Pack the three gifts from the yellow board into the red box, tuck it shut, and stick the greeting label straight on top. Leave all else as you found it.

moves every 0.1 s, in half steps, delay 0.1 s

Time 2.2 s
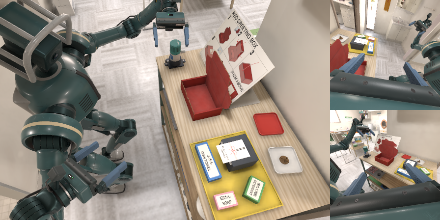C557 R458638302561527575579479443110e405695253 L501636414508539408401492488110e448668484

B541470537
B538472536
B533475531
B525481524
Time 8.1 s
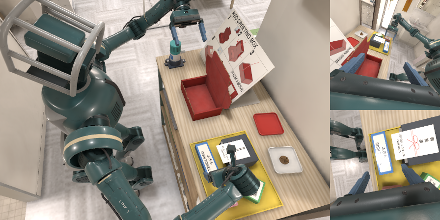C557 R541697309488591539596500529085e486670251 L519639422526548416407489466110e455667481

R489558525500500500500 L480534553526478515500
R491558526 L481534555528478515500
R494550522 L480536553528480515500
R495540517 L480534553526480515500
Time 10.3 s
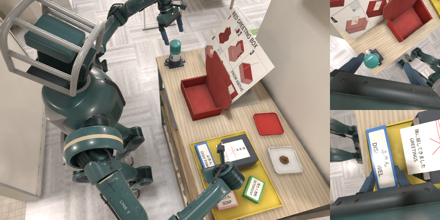C557 R537712315488591539596500529051e483675250 L503664461528594480442500418110e432657494

R465418489
R461406500
R461408516
R476432552
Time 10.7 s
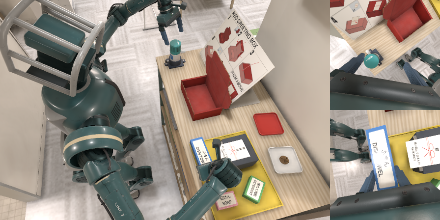C557 R529691315489592538596499529051e481668247 L503664461528594480442500419110e432657494

R494462587502502502500
R508490607
R517508609500502500500
R520516608500502500500e561514575
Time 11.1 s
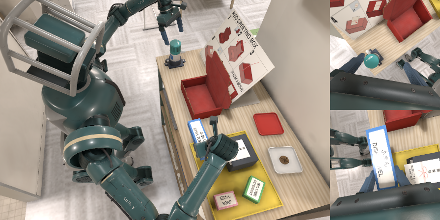C557 R529687335489592539596500528051e495672260 L503664461528594480442500418110e432657494

R522518608e552510575
R522518606502502500500
R524516605
R523516599502504498500
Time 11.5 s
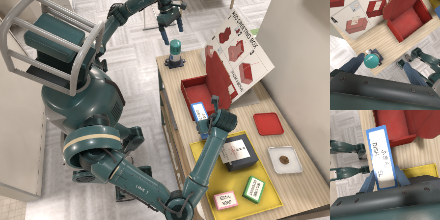C557 R533690355489591539596501527051e503673273 L503664461528594480442500418110e432656494

R519514592
R515512570
R512508549
R507504523
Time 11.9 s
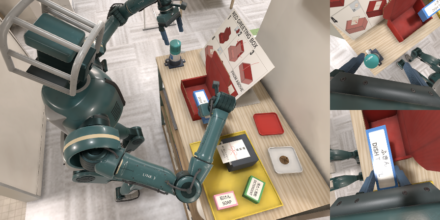C557 R537693373490592539597500526051e510674289 L503664461528594480442500418110e432656494

hold
hold
hold
hold
R495504515
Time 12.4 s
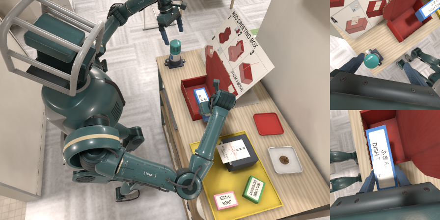C557 R537693375490591539597499525051e510674292 L503664461528594480442500419110e432656494

R491508535500500502500
R486510558
R484514571
R481522575502500500500
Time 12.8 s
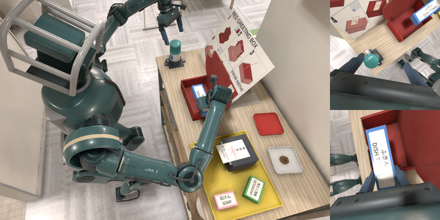C557 R534696386489591539597500526051e512674300 L503664461528594480442500418110e432656494

R483528567
R490540539
R497548513
R498550498
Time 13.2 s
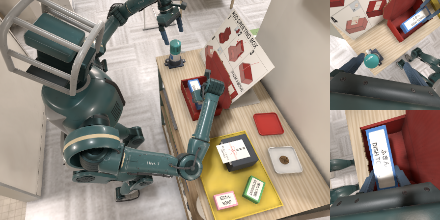C557 R532704395489591540597500525051e511678306 L503664461528594480442500419110e432656494

R498544498
R498538498
R498532498
R498526498
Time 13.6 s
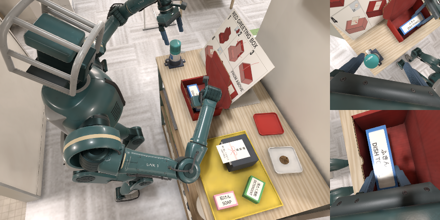C557 R531712395489591540597500526051e510681305 L503664461528594480442500419110e432656494

R498520498
hold
R500506500500500500510
R500506500500500500508
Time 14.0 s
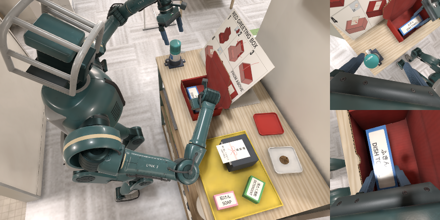C557 R531715395490591540597500525057e510683304 L503664461528594480442500419110e431656494

hold
hold
hold
hold
R500482500
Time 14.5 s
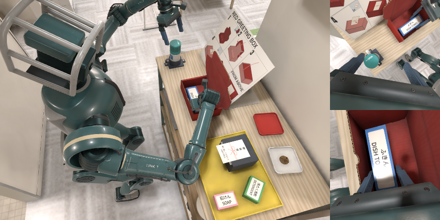C557 R531715395490591540597499525059e509683304 L503664461528594480442500418110e432656494

R500460502
R499434504
R500416500500500500503
R503414477
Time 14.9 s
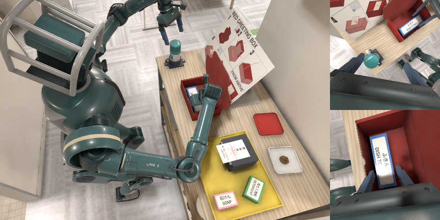C557 R531702395490591540597499525060e512677305 L503664461528594480442500418110e432656494

R508428449500502502505
R512454422
R515478405500500500504
R515492397500500500500e479510419
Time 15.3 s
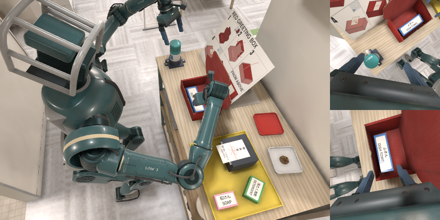C557 R533692383490591541597500524069e512673299 L503664461528594480442500419110e432656494

R515494397500502500504
R515496397
R515494397500500502504
R515494397500500502500
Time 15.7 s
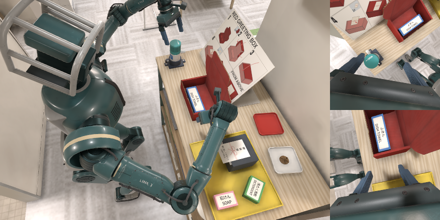C557 R536691360491591541597499524077e507674281 L503664461528594480442500419110e431656494

R517494396500502500503
R516494399
R516494399500502500504
R517494396
